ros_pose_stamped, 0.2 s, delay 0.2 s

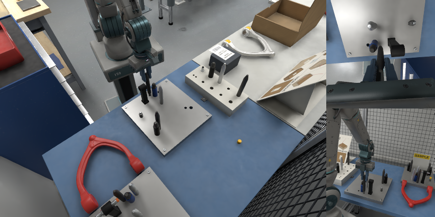R 385 20 148, 0 0 -100, 21 -98 0, 18. Camera 934 -162 711, -53 24 -81, 47 88 -4
pose: {position: {x: 0.3845, y: 0.0199, z: 0.1479}, orientation: {x: -0.994, y: -0.107, z: 0.000, w: 0.002}}
gripper: {position: 0.0178}

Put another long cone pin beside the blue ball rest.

pose: {position: {x: 0.3849, y: 0.0198, z: 0.1383}, orientation: {x: -0.994, y: -0.107, z: 0.000, w: 0.002}}
gripper: {position: 0.0000}
